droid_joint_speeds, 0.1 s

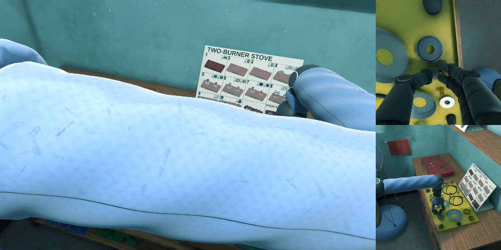R joints 60 75 -73 95 -78 -9 -62, 632 -654 35, 0 1 -100, -98 18 0, 0, tips 0 -12 177, 15 9 178, -15 10 178. Torso joints 745. Base. Camera 13 -562 677, 75 24 -61, 33 -94 5

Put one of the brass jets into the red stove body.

[0.07, 0.03, 0.05, 0.06, -0.12, 0.03, 0.04, 1.00, 0.000, 0.000, 0.000, 0.000, 0.000, 0.000, 0.000, 0.000, 0.000, 0.001, 0.000, 0.000, 0.00]
